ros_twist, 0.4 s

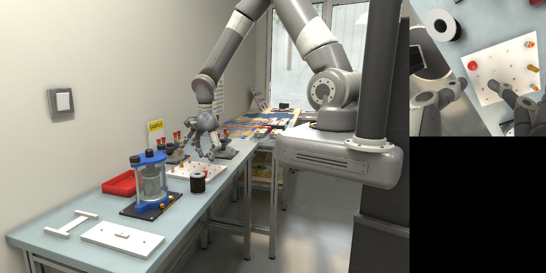R 514 48 958, 3 -1 -100, 99 -12 3, 38, tips 0 -32 176, 30 124 157, 0 30 178, -30 124 157. Base. Camera -173 772 1257, 67 -71 -22, -73 -69 -3

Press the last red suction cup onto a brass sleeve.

twist: {linear: {x: -0.021, y: 0.041, z: -0.066}, angular: {x: 0.00, y: 0.00, z: 0.00}}
gripper: {position: 0.039}
thumb: {thumb_x: 0.000, thumb_y: 0.000, thumb_z: 0.000}
index: {index_x: 0.000, index_y: 0.000, index_z: 0.000}
middle: {middle_x: 0.000, middle_y: 0.000, middle_z: 0.000}
ring: {ring_x: 0.000, ring_y: 0.000, ring_z: 0.000}
cmd_vel: {linear: {x: 0.000, y: 0.000}, angular: {z: 0.000}}
